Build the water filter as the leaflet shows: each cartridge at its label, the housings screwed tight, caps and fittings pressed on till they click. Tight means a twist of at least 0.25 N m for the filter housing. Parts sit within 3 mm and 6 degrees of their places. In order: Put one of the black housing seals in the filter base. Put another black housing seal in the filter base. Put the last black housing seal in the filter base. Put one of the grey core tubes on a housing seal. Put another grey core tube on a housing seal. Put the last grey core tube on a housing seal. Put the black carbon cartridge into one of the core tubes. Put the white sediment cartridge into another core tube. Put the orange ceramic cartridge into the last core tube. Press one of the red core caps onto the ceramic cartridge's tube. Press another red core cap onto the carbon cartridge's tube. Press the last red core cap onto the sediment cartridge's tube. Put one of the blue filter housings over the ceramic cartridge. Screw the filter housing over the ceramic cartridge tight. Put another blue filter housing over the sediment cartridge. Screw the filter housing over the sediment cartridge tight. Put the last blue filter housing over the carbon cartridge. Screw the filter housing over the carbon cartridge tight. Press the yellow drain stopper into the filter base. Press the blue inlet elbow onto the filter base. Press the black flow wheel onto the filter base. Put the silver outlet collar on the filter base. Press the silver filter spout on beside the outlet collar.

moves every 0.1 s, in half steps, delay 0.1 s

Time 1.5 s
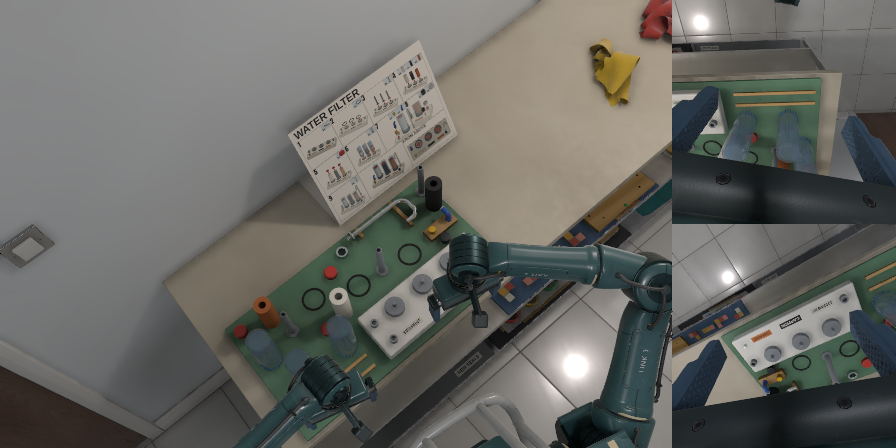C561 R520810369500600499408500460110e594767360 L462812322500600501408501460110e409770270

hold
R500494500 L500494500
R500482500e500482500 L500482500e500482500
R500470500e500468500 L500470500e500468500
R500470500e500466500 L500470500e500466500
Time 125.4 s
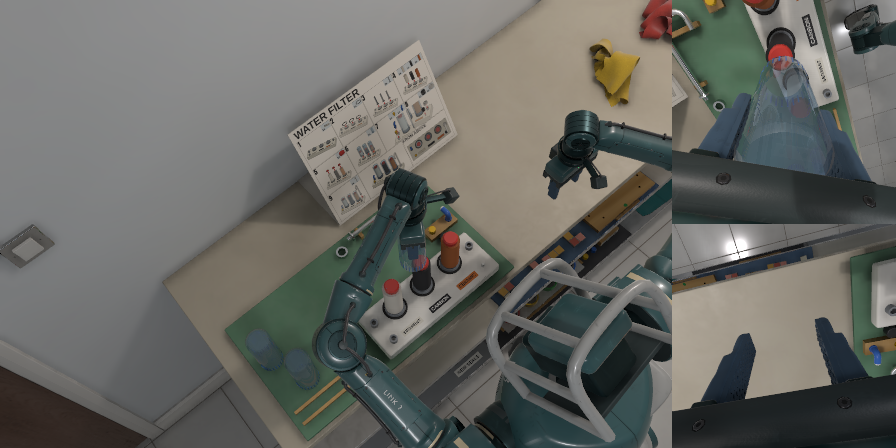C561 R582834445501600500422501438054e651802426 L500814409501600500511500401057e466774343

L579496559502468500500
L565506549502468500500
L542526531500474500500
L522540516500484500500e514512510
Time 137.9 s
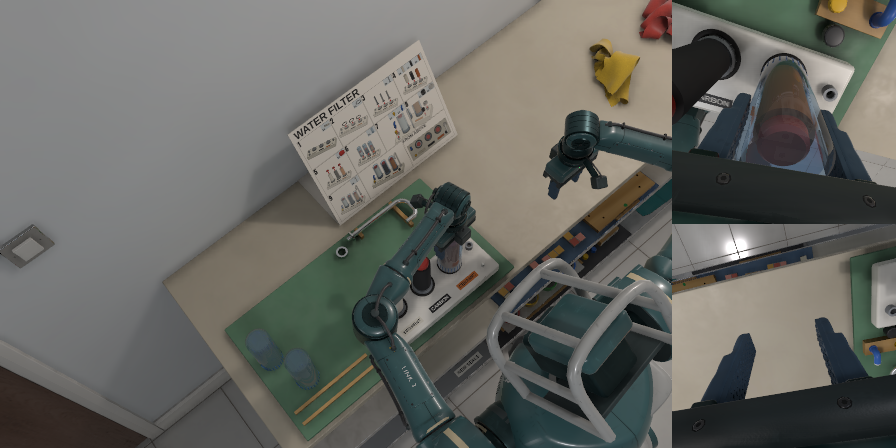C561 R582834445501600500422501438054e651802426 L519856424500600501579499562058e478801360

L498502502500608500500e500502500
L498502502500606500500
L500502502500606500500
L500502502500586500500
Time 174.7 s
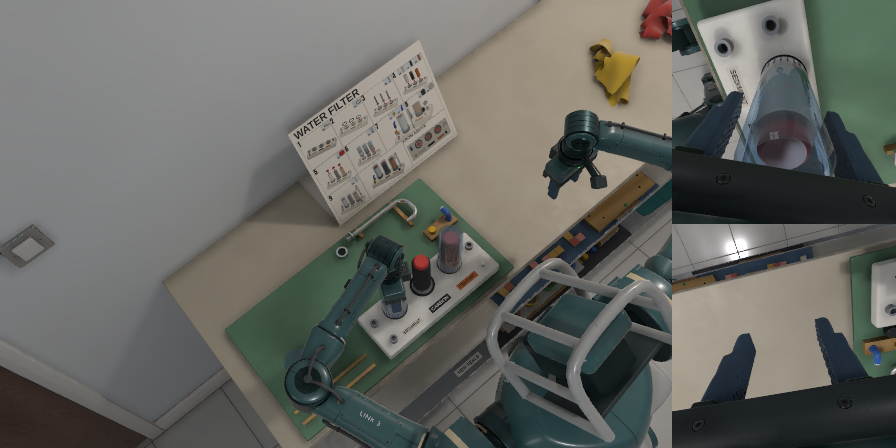C561 R582834445501600500422501438054e651802426 L484856397501600501469499595071e448799330

L500500500500392500500e500492498
L500500500500392500500
L500500500500392500500
L500500500500392500500e502488500
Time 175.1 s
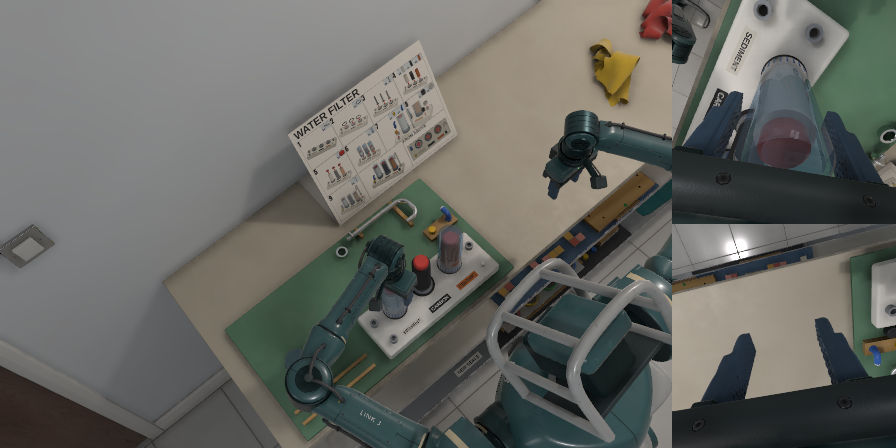C561 R582834445501600500422501438054e651802426 L484856397500600501411500546071e448798330

L500500500500392500500
L500500500500392500500
L500500500500392500500
L500500500500392500500e502488500
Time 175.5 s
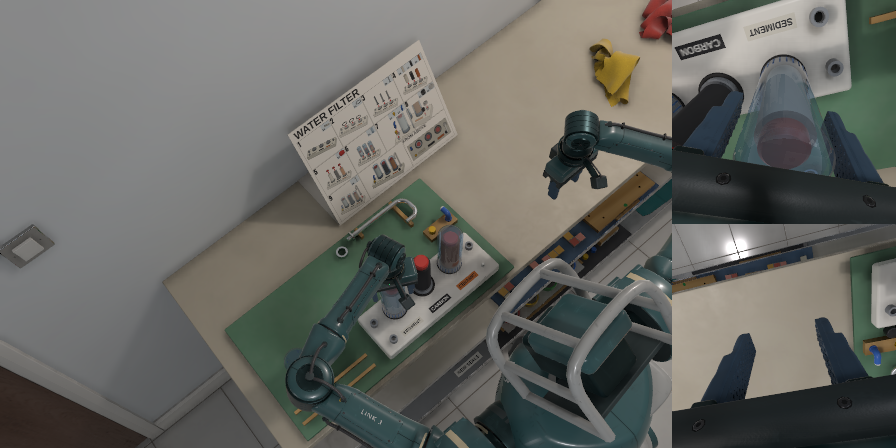C561 R582834445501600500422501438054e651802426 L484856397500600501404500471071e448796330

L500500500500392500500
L500500500500392500500
L500500500500392498500e502490500
L500500500500392498500
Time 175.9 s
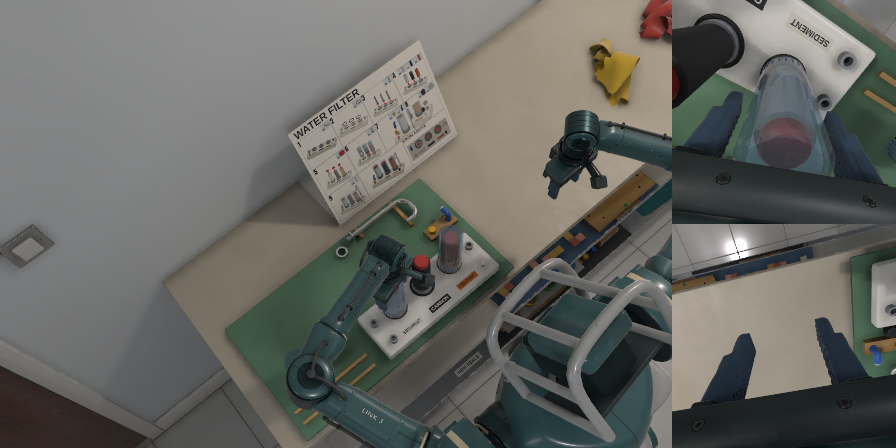C561 R582834445501600500422501438054e651802426 L484856397499600501452500412071e449794331

L500498500500392500500
L500500502500392500500
L498500502500392500500e504488502
L498500500500400500500
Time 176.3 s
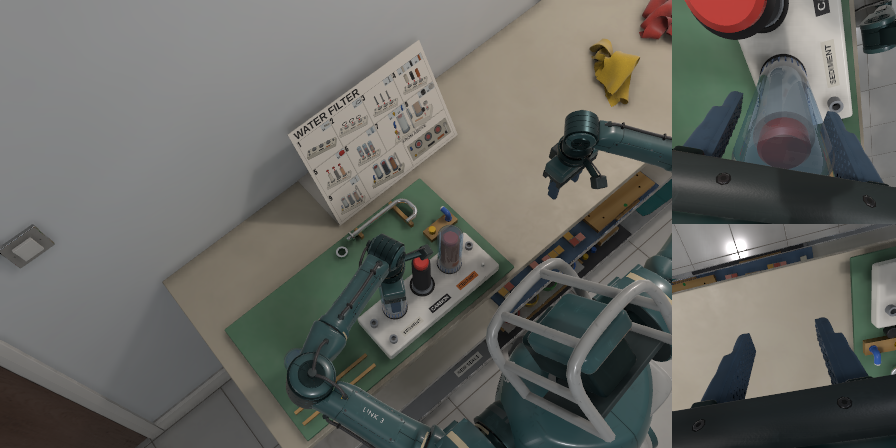C561 R582834445501600500422501438054e651802426 L485856397500600500527500404071e449793331

L500498498500436500500
L500500500500474500500
hold
hold
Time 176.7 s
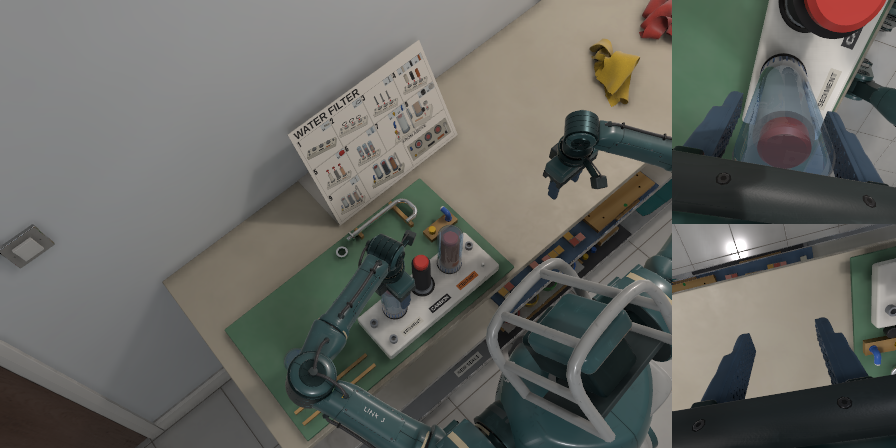C561 R582834445501600500422501438054e651802426 L484856397500600500569500427071e450791331

L500500500500502500460
L500500500500500500460
L500500500500500500460
L500500500500500500460
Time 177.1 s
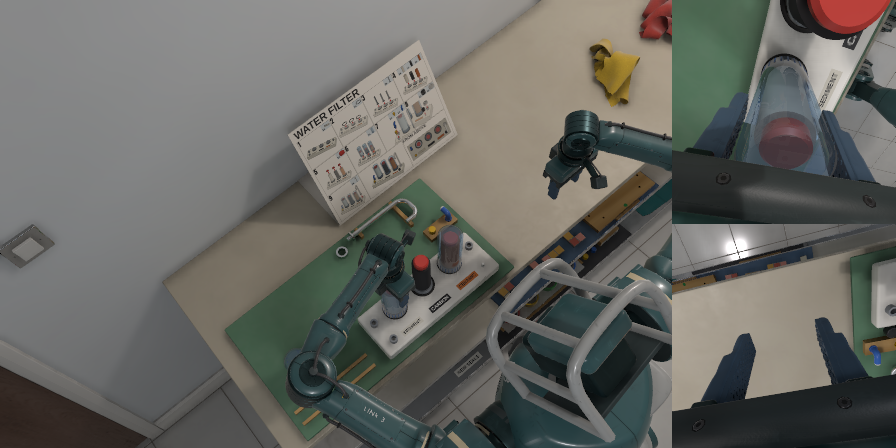C561 R582834445501600500422501438054e651802426 L484856397500600500569500428058e450791331

L500500500500500500490
L500500500500500500490
L500500500500508500490
L500500500500544500500
L500500500500582500500e498508500
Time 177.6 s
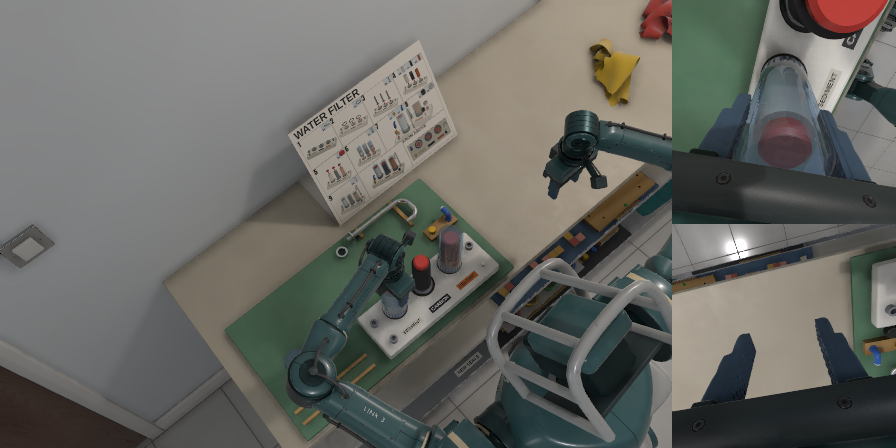C561 R582834445501600500422501438054e651802426 L484856397500600500568500426058e450791331

L500500500500602500500
L500500500500608500500
L500500500500608500500e498504498
L502500500500608500500
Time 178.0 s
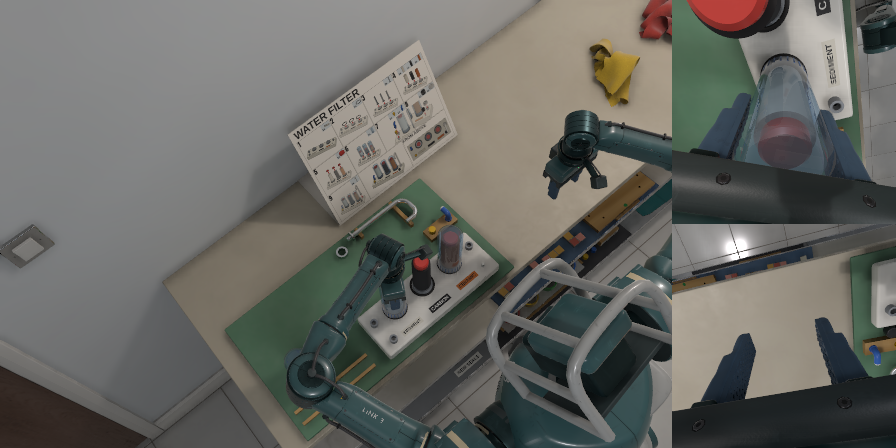C561 R582834445501600500422501438054e651802426 L484856397500600500508500400058e449793331

L502500500500608500500
L502500500500608500500
L502500500500608500500e498504498
L502500498500608500500
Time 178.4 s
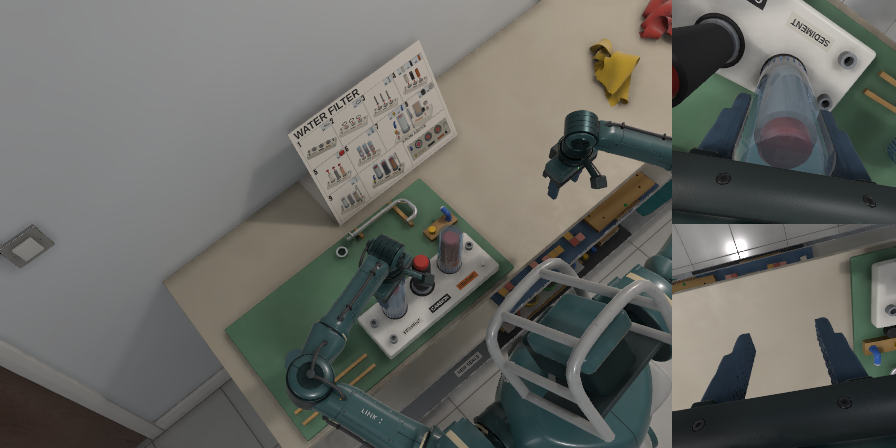C561 R582834445501600500422501438054e651802426 L484856397500600501436500423058e449795331

L502500498500608500500
L502500498500608500500
L502500498500608500500e498506498
L502500498500608500500
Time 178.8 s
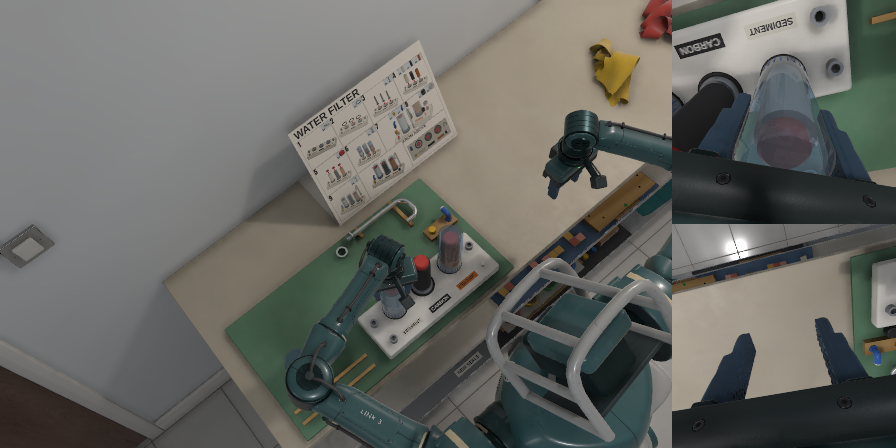C561 R582834445501600500422501438054e651802426 L484857397500600501401500489058e448797331

L500500498500608500500
L500500498500610500500
L500500498500608500500e498504498
L500500498500608500500
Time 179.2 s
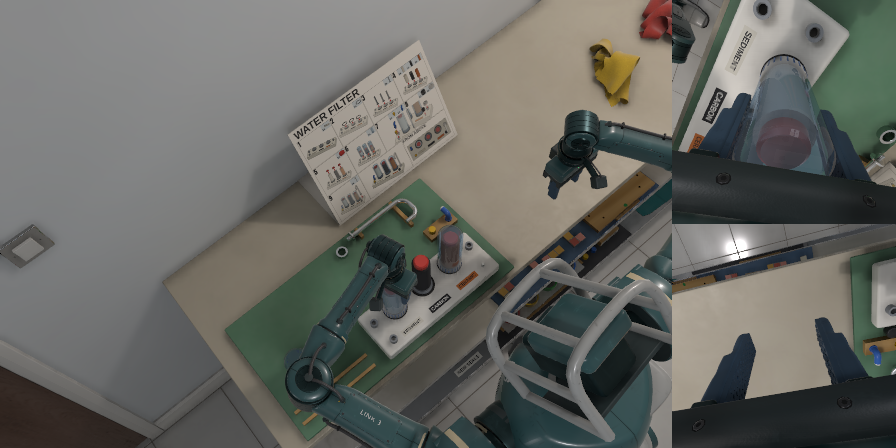C561 R582834445501600500422501438054e651802426 L484857397500600501421499562058e448799330

L500500498500608500500
L500500498500608500500e500504500
L500500498500608500500
L500500498500608500500
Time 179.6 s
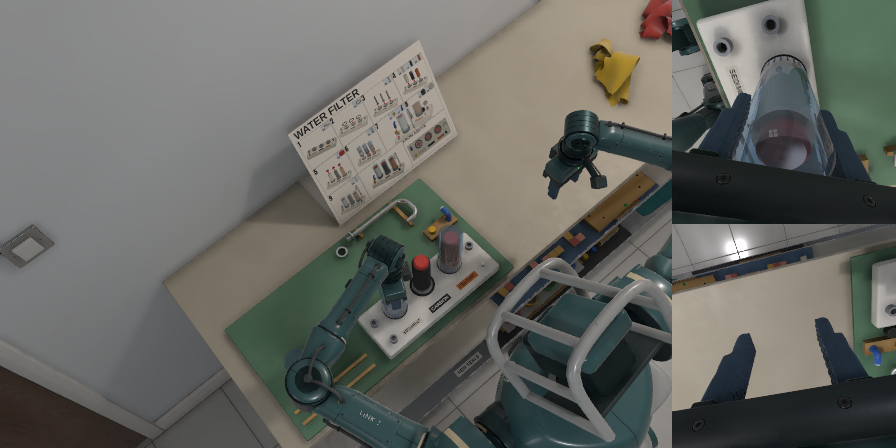C561 R582834445501600500422501438054e651802426 L484857397501600501487499599058e448800330

L498500498500608500500
L498500498500608500500e500500500
L498500500500608500500
L500500500500608500500
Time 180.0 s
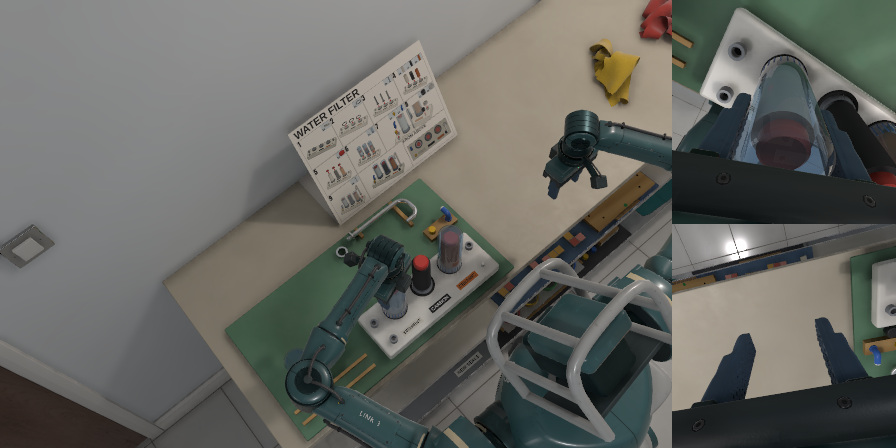C561 R582834445501600500422501438054e651802426 L484857397501600501560499580058e448801330

L500500500500608500500
L500500500500608500500e500500500
L500500500500608500500
L500500500500600500500
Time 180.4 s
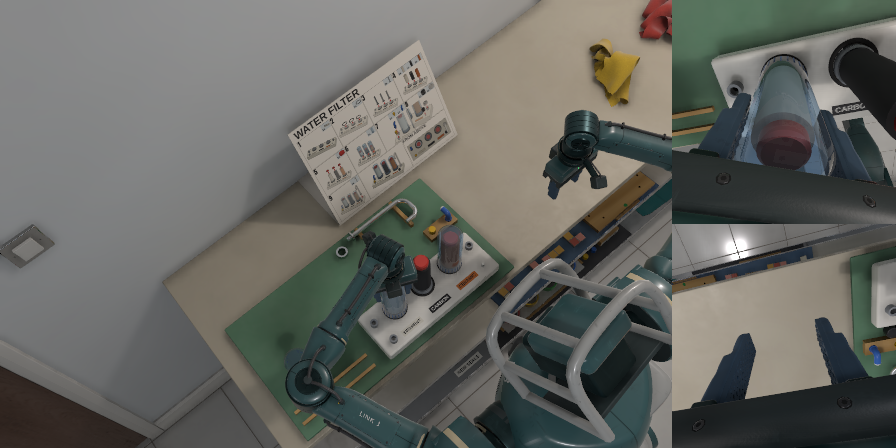C561 R582834445501600500422501438054e651802427 L484857397501600500599499515058e448802331

L500500500500564500500
L500500500500526500500
hold
hold
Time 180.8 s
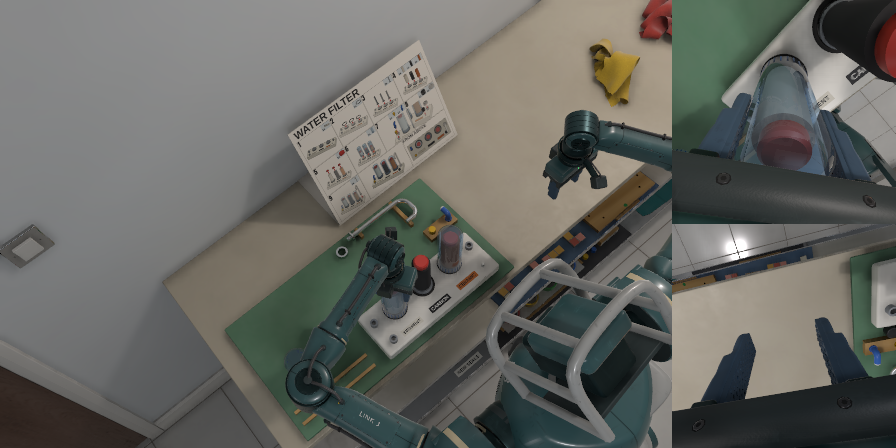C561 R582834445501600500422501438054e651802426 L484857397500600500595500468058e448803331

L500500500500500500513
hold
hold
hold
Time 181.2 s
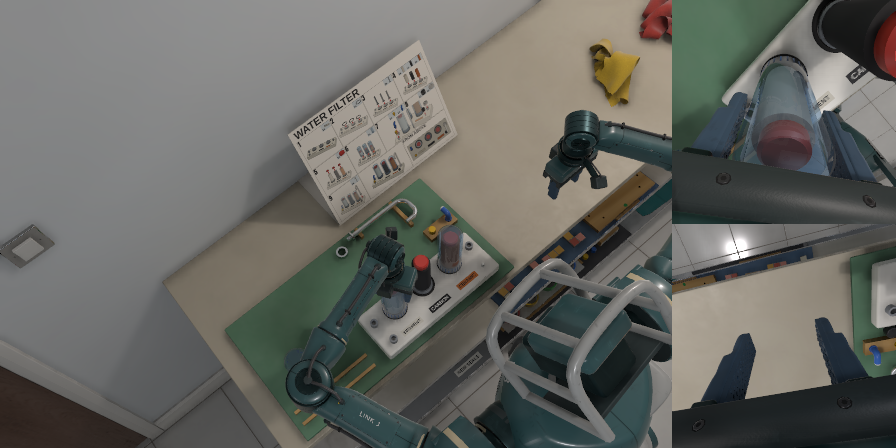C561 R582834445501600500422501438054e651802427 L484857397500600500595500467068e448803331

L500500500500492500500
L500500500500458500500
L500500500500420500500e498492496
L500500500500398500500
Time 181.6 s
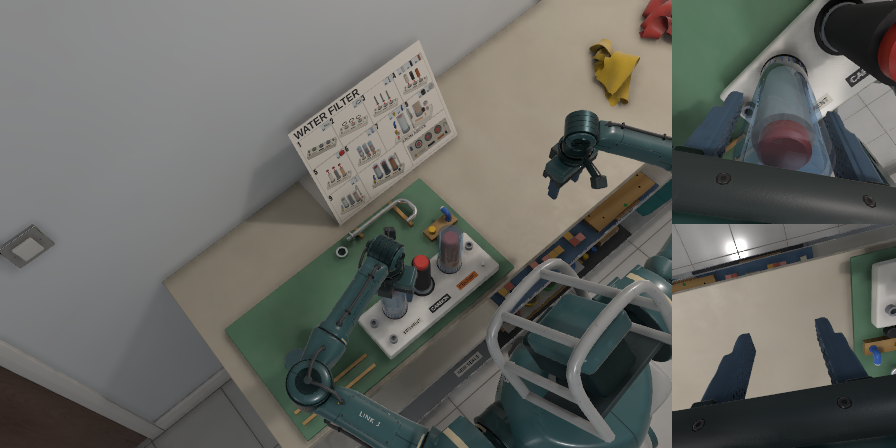C561 R582834445501600500422501438054e651802427 L484857397500600500598500479071e448803331

L500500500500394500500
L500500500500394500500e498496496
L500500500500394500500
L500500500500394500500
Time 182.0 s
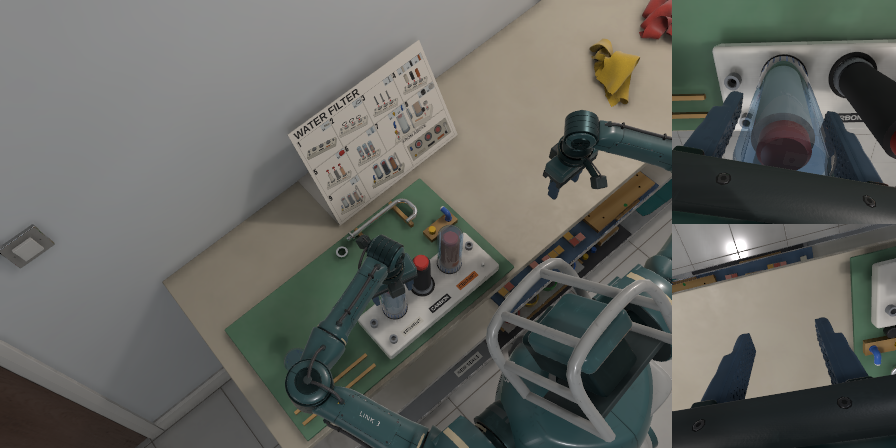C561 R582834445501600500422501438054e651802426 L484857397501600501587499550071e448802330

L500500500500394500500e500492498
L500500500500394500500
L500498500500394500500
L500500498500394500500e500496500
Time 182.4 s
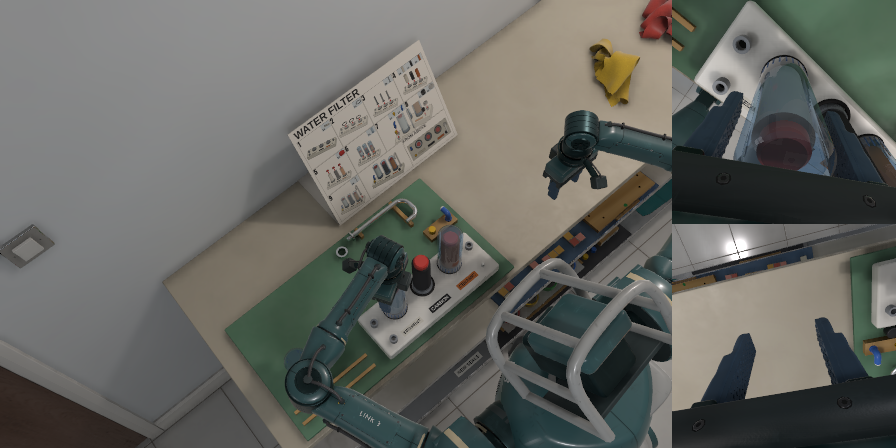C561 R582834445501600500422501438054e651802426 L484857397501600501528499596071e448800330

L500500498500392500500
L500500500500394500500e500490498
L500500502500394498500
L500500502500394500500
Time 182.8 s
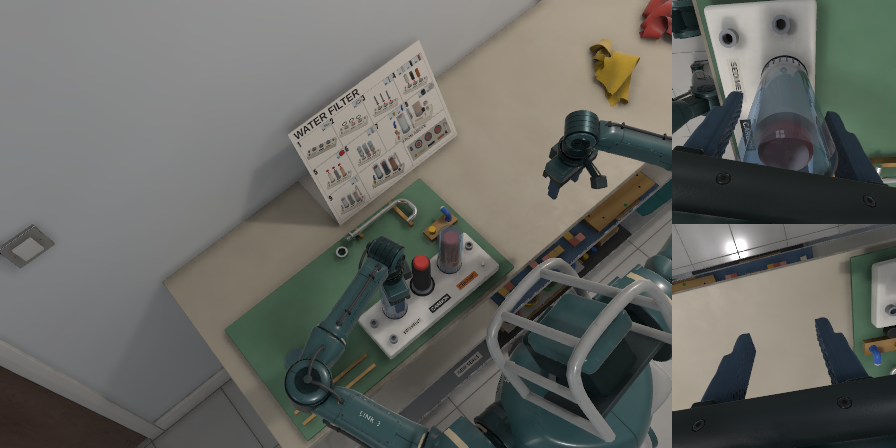C561 R582834445501600500422501438054e651802426 L484857396500600502454499589071e448799330

L502500500500394500500e502492502
L502500500500394500500
L500500500500394498500
L500500500498394498500e502494502
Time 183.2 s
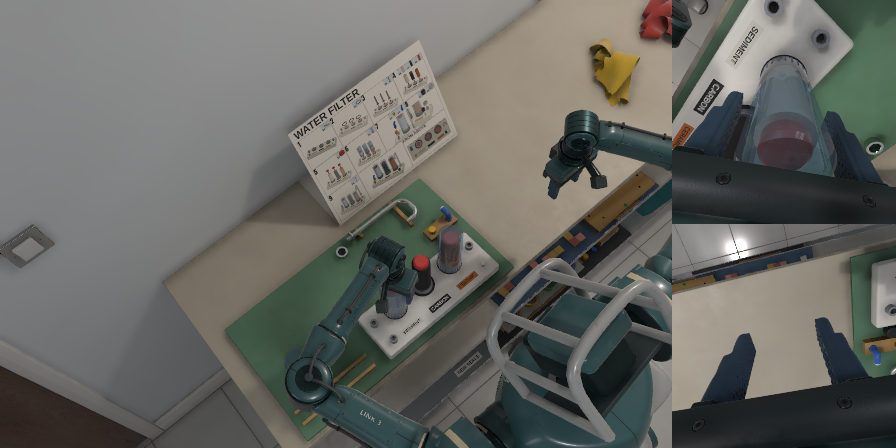C561 R582834445501600500422501438054e651802426 L485857397500600502405499532071e448798330

L500500500498394500500
L500500500500394500500
L500500500500394500500e502490500
L498500500500394500500
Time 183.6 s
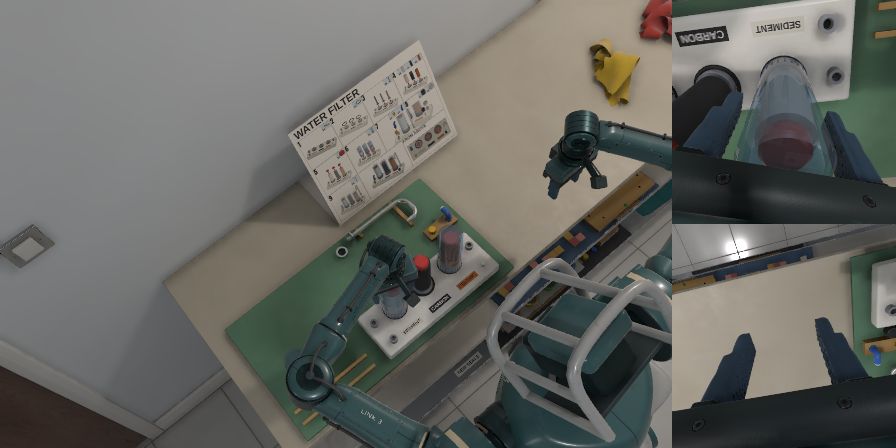C561 R582834445501600500422501438054e651802426 L485857397500600501409500458071e448797331

L500498502500400500500
L500500500500436500500
L500500500500474500500
hold
